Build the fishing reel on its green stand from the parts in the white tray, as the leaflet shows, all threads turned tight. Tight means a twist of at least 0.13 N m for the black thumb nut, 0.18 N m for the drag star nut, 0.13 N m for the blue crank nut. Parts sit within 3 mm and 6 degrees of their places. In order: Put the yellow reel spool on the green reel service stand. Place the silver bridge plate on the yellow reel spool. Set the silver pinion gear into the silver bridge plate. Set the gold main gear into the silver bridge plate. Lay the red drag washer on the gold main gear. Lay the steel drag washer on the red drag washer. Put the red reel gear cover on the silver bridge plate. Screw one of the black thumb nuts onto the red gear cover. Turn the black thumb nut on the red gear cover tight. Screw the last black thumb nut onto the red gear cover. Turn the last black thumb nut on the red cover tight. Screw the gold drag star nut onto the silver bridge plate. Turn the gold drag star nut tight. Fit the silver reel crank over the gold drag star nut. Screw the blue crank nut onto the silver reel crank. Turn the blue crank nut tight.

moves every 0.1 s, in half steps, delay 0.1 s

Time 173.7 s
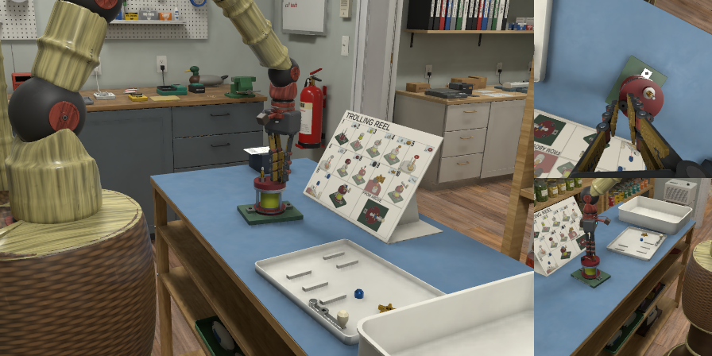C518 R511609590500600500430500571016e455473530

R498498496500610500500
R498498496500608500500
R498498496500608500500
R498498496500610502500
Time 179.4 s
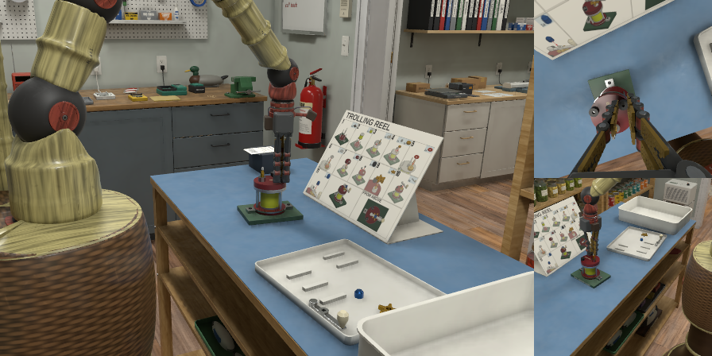C518 R511609590500600500510500400016e455473530

R500496496500590500500
R500496496500608500500
R500496496500610500500
R500496496500610500500
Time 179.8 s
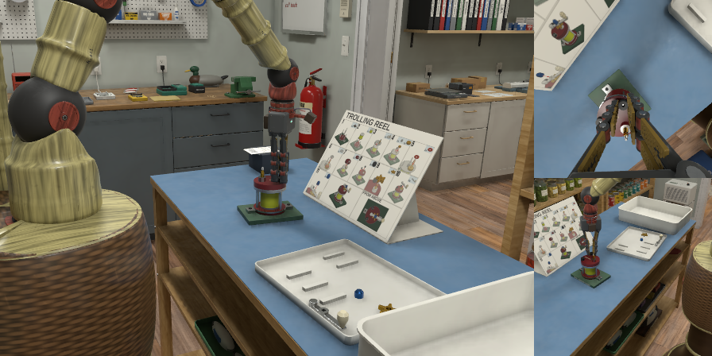C518 R511609590500600500458500409016e455473530

R500496496500610500500
R498496496500610500500
R498496496500610500500
R498496496500610500500
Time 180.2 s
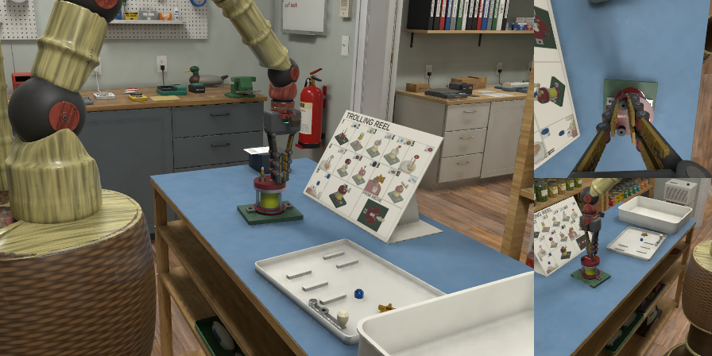C518 R511609590500600499405500469016e455473530

R498496494500608500500
R498496494500608500500
R498496494500610500500
R498496496500610500500
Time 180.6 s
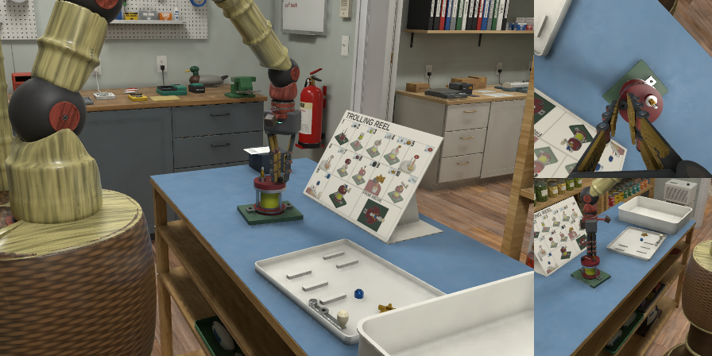C518 R511609590500600499412500547016e455473530

R498496496500610500500
R498496496500610500500
R498496496500610500500
R498496496500610500500
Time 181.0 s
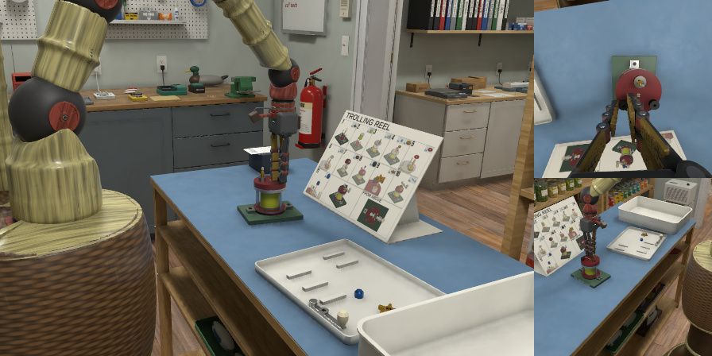C518 R511609590500600499474500597016e455473530

R498496496500610500500
R498496496500608500500
R498496496500608500500
R498496498500608500500
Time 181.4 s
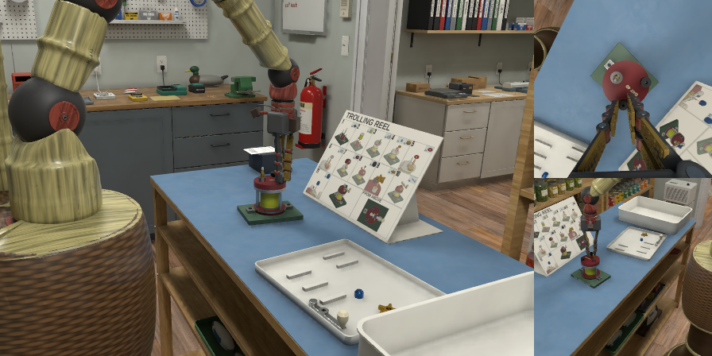C518 R511609590500600500553500585016e455473530

R498496498500608500500
R498496498500608500500
R498496498500610500500
R498496498500610500500
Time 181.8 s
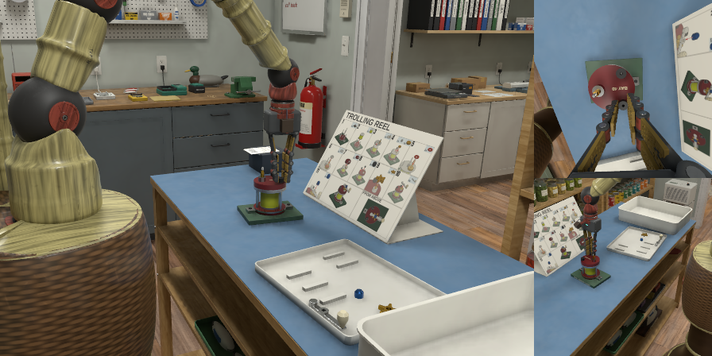C518 R511609590500600500598500520016e455473530

R498496498502602500510
R498496498502566500500
R500496496500528500500
hold
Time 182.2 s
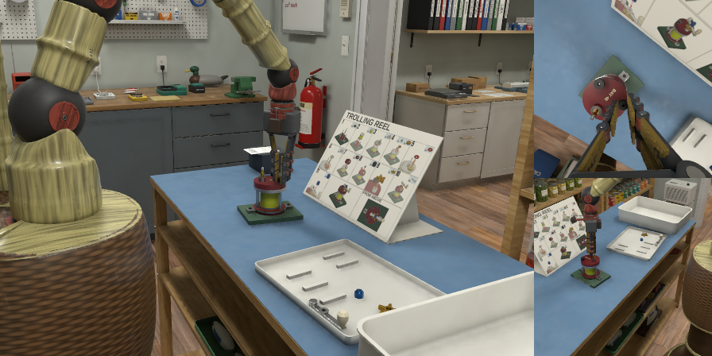C518 R511609590500600500588500453016e455473530

hold
R500496498
hold
hold
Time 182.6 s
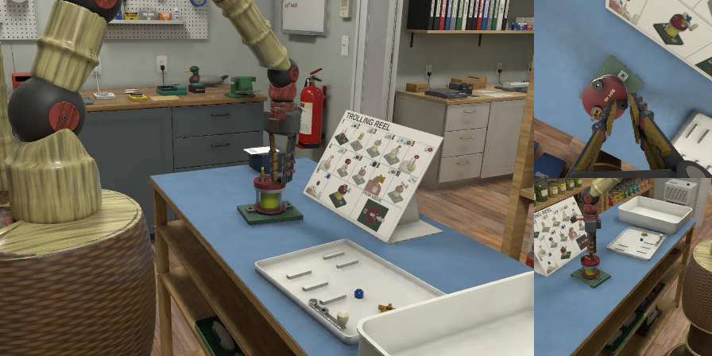C518 R511609590500600500587500450027e455473530

hold
R498496496500456500500
R498496496500410500500
R498496496500392500500
R500496498500392500500
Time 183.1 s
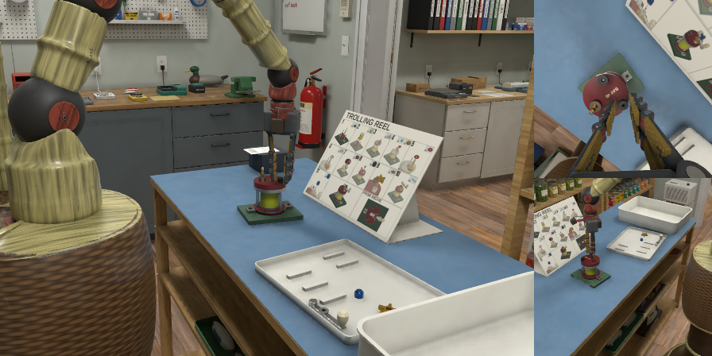C518 R511609590500600500598500481027e455473530

R500496498500392500500
R500498496500392500500
R500498496500392500500
R500496496500390500500
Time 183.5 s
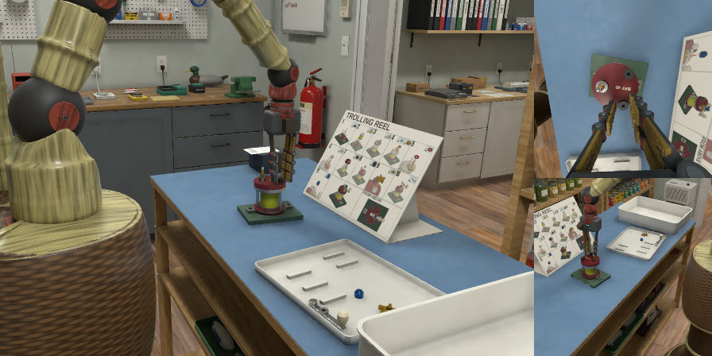C518 R511609590500600500582500558027e455473530

R500496498500390500500
R498496498500392500500
R498496496500392500500
R500496496500392500500
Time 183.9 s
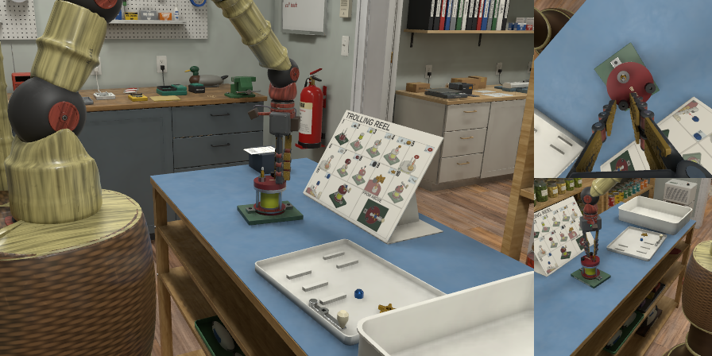C518 R511609590500600500513500599027e455473530

R500496498500392500500
R500496498500392500500
R500496498500392500500
R500496498500390500500
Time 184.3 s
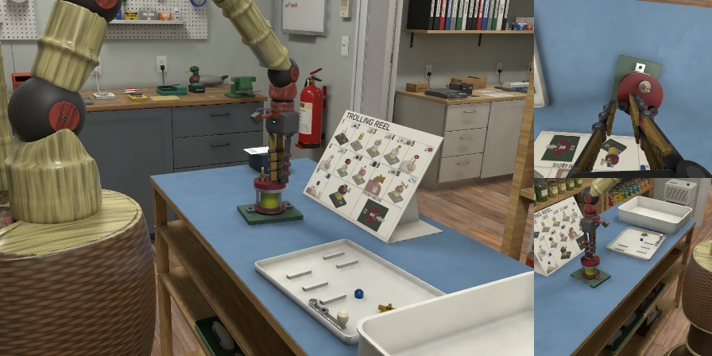C518 R511609590500600500437500578027e455473530

R500496498500390500500
R500498496500392500500
R498498496500392500500
R498496498500392500500
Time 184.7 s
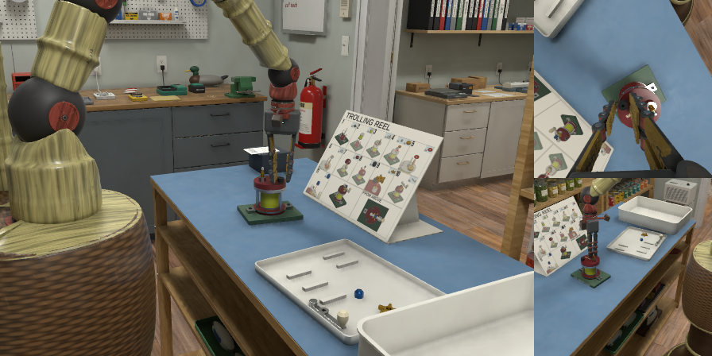C518 R511609590500600499400500507027e455473530

R498496498502392500500
R500496498502392500500
R500496496500390498500
R500496498500390498500
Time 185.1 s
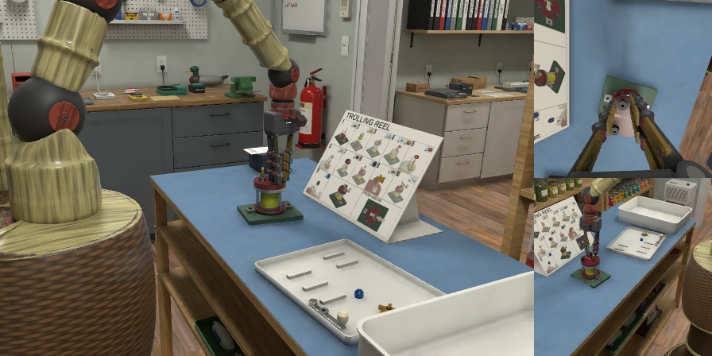C518 R511609590499600500426500432027e455473530

R498496498500392500500
R498496498500400500483
R500496496500434500500
R498498496500472500500
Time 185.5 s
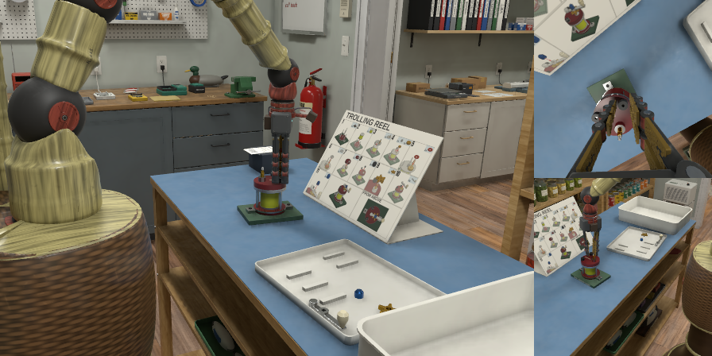C518 R511609590500600500497500400027e455473530

R498496498502492500500
R498496498
R500496496500500500500
hold
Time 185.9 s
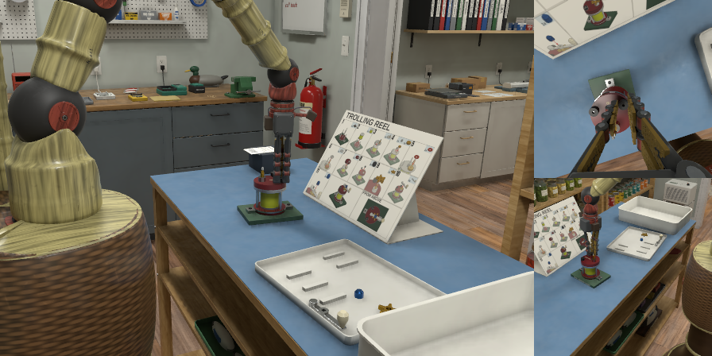C518 R511609590500600500510500401018e455473530

hold
hold
R500496496500546500500
R500496496500592500500
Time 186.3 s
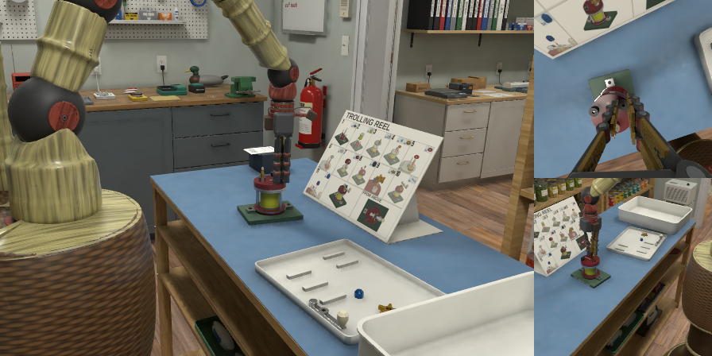C518 R511609590500600500510500401016e455473530

R500496496500608500500
R500496496500610500500
R500496496500610500500
R500496496500610500500
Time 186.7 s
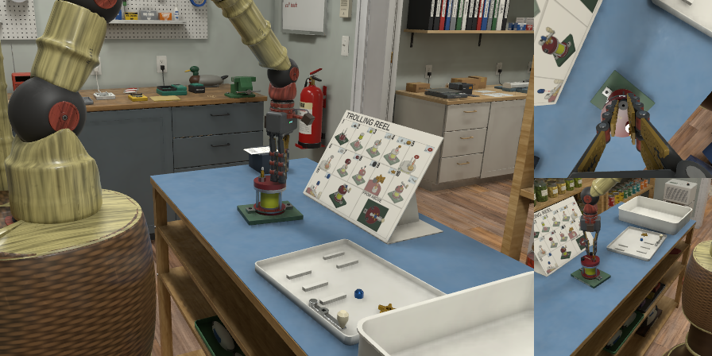C518 R511609590500600500441500419016e455473530

R500496494500610500500
R498496494500610500500
R498496494500610500500
R498496494500610502500
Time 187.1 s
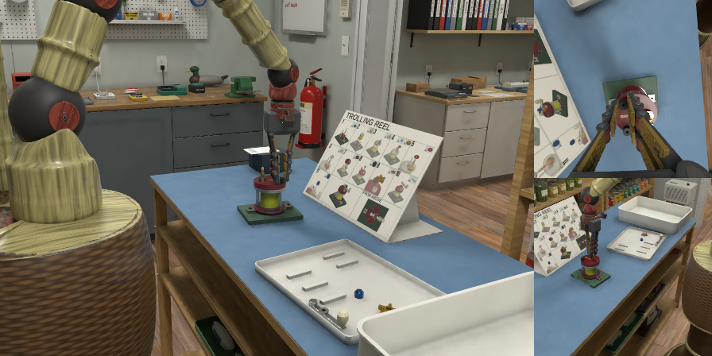C518 R511609590500600500401500488016e455473530

R498496494500610502500
R498496496500610500500
R498496496500610500500
R496496496500610500500
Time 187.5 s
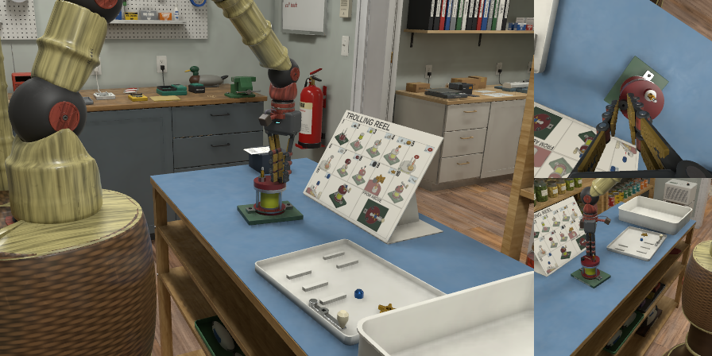C518 R512609590500600500423500564016e455473530

R496496496500610502500
R496496496500610502500
R496496496500610500500
R496496498500610500500
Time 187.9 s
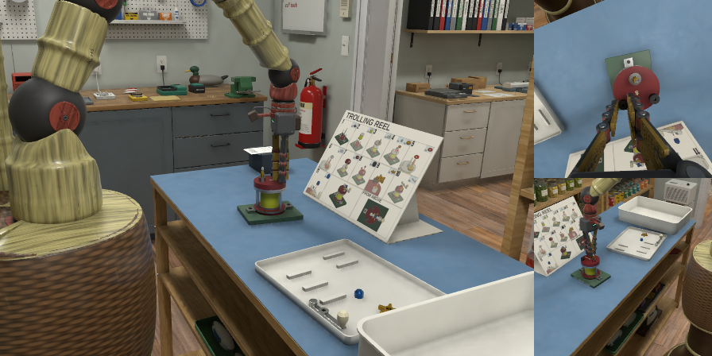C518 R511609590500600499494501600016e455473530

R498496498500610500500
R498496498502610500500
R498496498502610500500
R498496498500610502500
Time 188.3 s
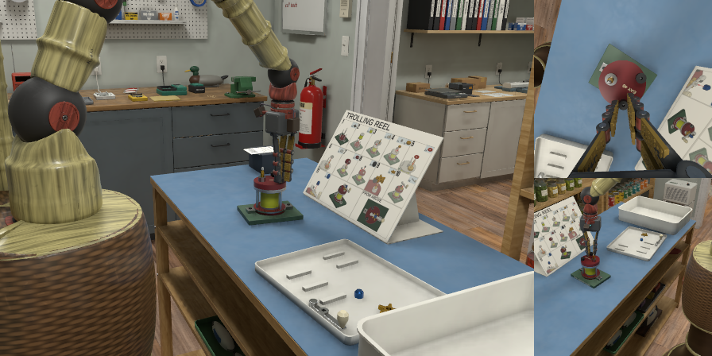C518 R511609590500600499569500572016e455473530

R498496498500610502500
R498496498500608500500
R498496498500608500500
R500496498500602500510
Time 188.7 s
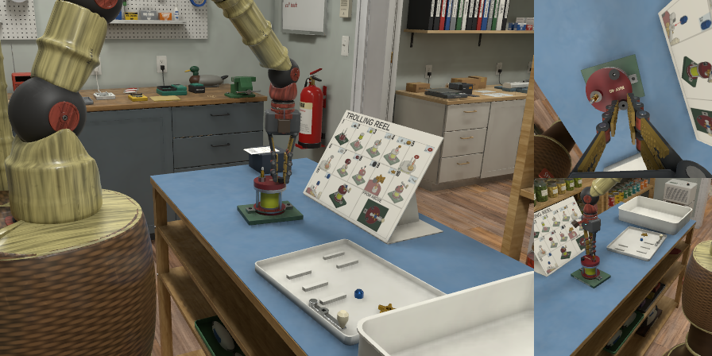C518 R511609590499600500600501499016e455473530

R500496498500568500500
R500496498502528500500
R500496498502508500500
hold
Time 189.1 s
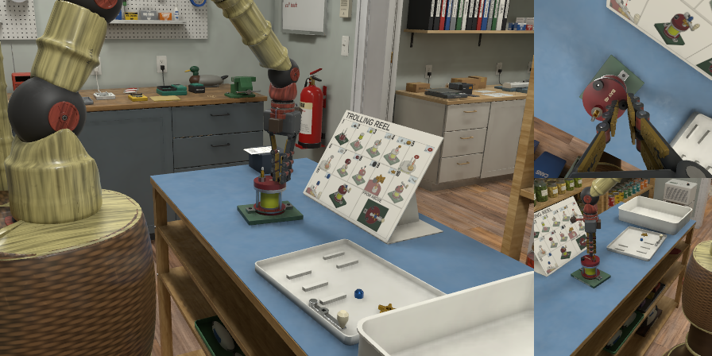C518 R511609590499600500587501450017e455473530

hold
hold
hold
hold
R498496496500454500500
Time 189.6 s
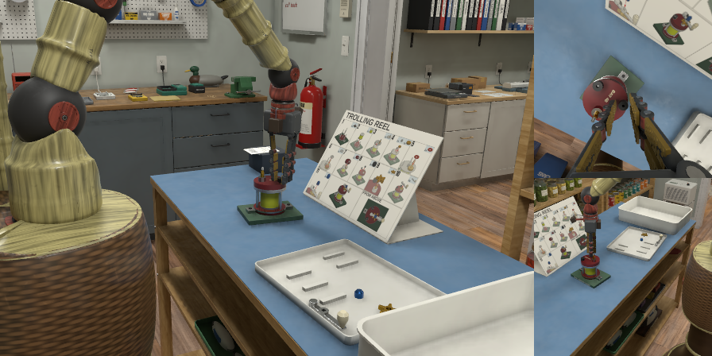C518 R511609590499600500586501449027e455473530

R498498496500408498500
R500498496500392498500
R500496496500392500500
R500496498500392500500
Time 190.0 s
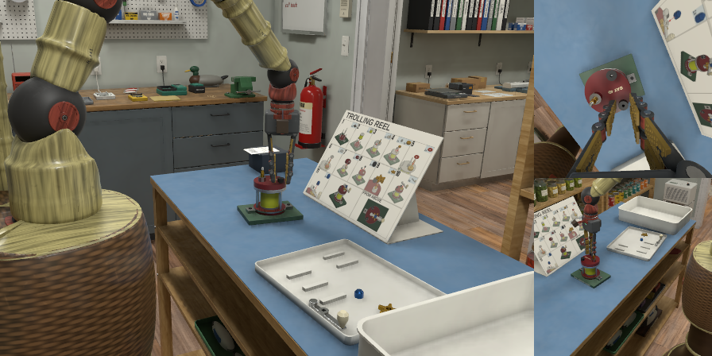C518 R511609590500600500599500511027e455473530

R498496498500392500500
R498496496500392500500
R500496496500392500500
R500496496500392500500
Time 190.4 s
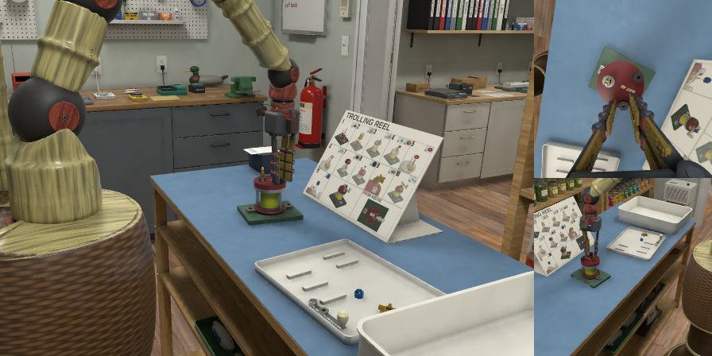C518 R511609590500600500561500579027e455473530

R500496498500390500500
R500496498500390500500
R500496498500392500500
R500498496500392500500
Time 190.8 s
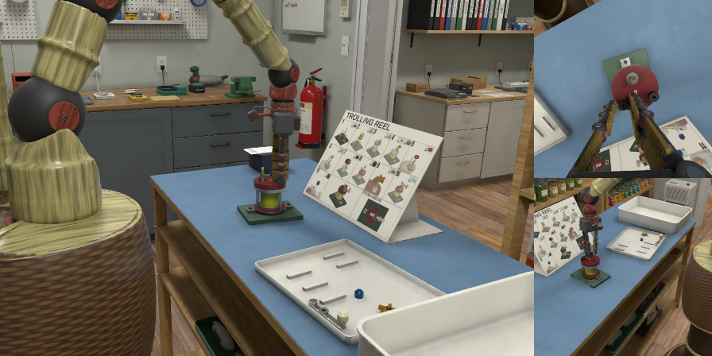C518 R511609590500600499483501599027e455473530

R498498496500392500500
R498496498500392500500
R500496498502392500500
R500496498502392500500
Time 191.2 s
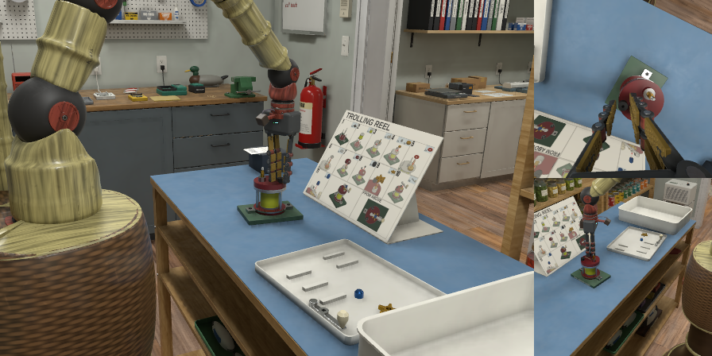C518 R511609590500600499417500555027e455473530

R500496496500392500500
R500496498500390498500
R498496498500390498500
R498496498500392500500
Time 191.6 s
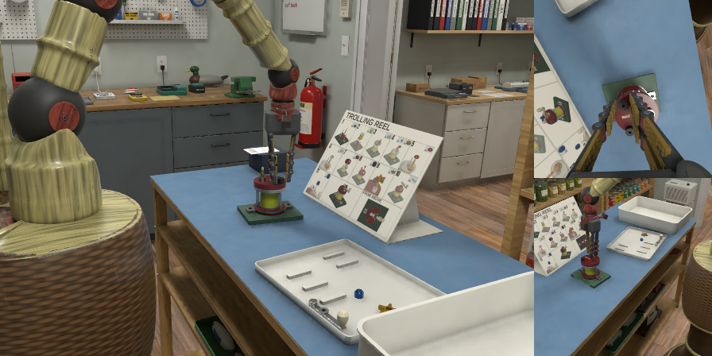C518 R511609590500600500403500477027e455473530

R500496498500392500500
R500498498500392500500
R498498496500392500500
R498496496500392500500
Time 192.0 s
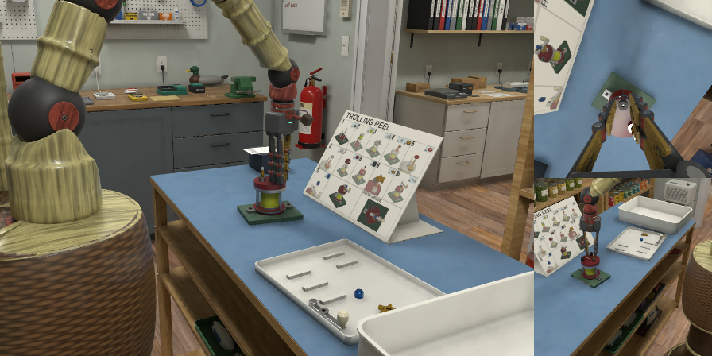C518 R511609590500600500450500413027e455473530

R498496498502398500483
R500496498502432500500
R500496496500472500500
R500496496500492500500
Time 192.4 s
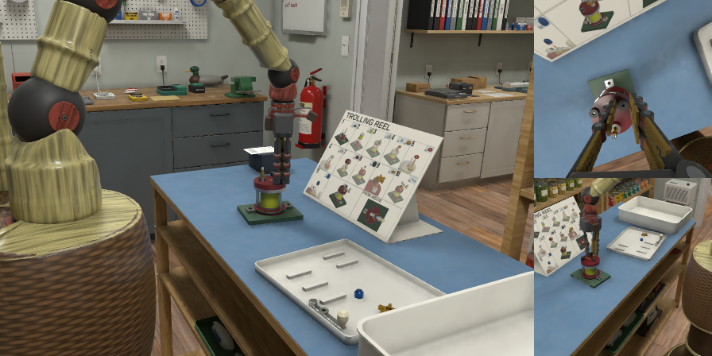C518 R511609590500600500508500400027e455473530

hold
hold
hold
hold
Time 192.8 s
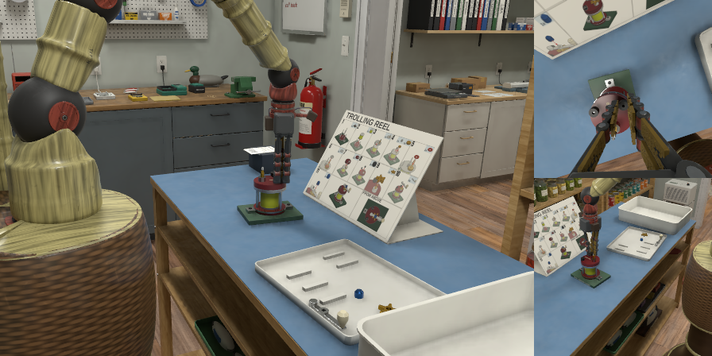C518 R511609590500600500510500401017e455473530

hold
R498496496500546500500
R498496496500592500500
R498496496500608500500
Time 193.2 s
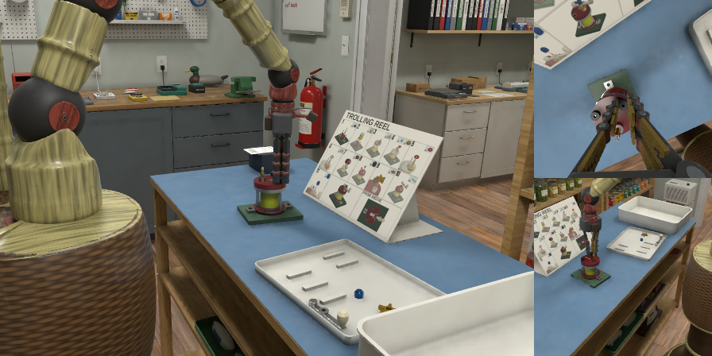C518 R511609590500600500487500401016e455473530

R498496496500608500500
R498496496500610500500
R498496496500610500500
R498496496500610500500
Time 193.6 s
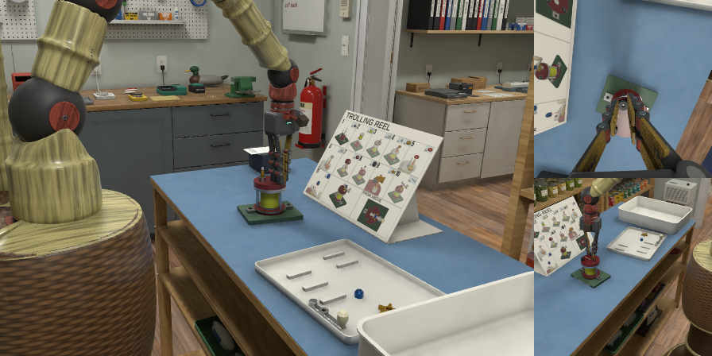C518 R511609590500600500419500442016e455473530

R498496496500610502500
R498496496500608502500
R498496496500608500500
R498496496500610500500
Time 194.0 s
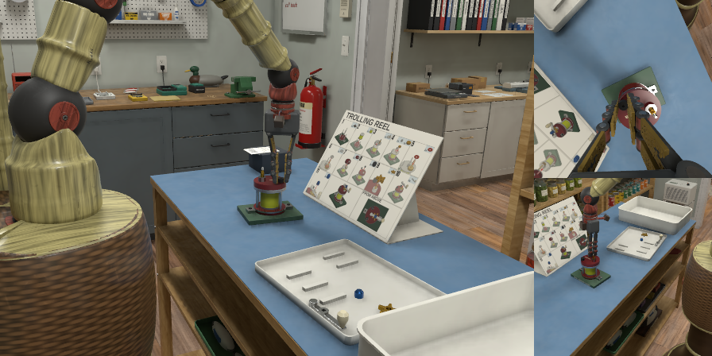C518 R511609590500600499402500519016e455473530

R498496496500610502500
R498496496500608500500
R498496496500608500500
R498496498502608500500
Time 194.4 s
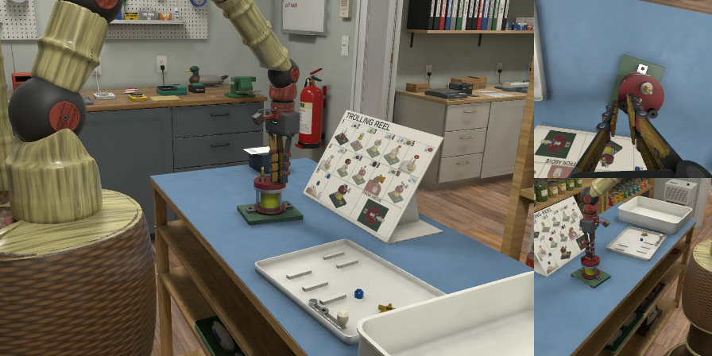C518 R511609590500600499447501585016e455473530

R498496498502608500500
R498496498500610500500
R498496498500610500500
R498496498502608500500
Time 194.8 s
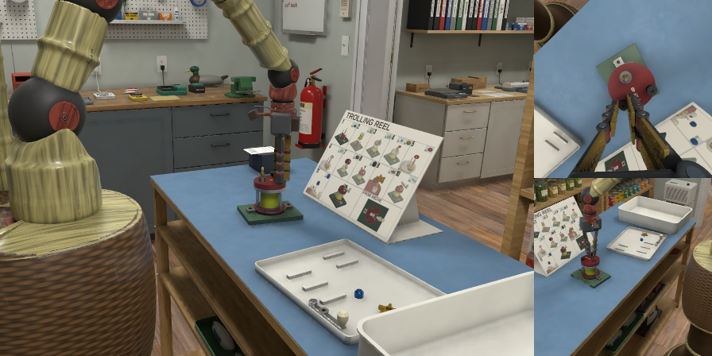C518 R511609590500600499526501597016e455473530

R498496498502608500500
R498496498502610500500
R498496498500610500500
R498496498500608500500
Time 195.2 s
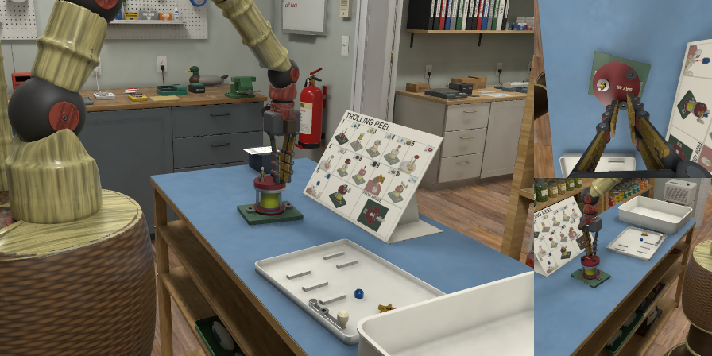C518 R511609590500600500588500547016e455473530

R500496498502608500500
R500496498502608500500
R500496498500602500510
R500498498500568500500
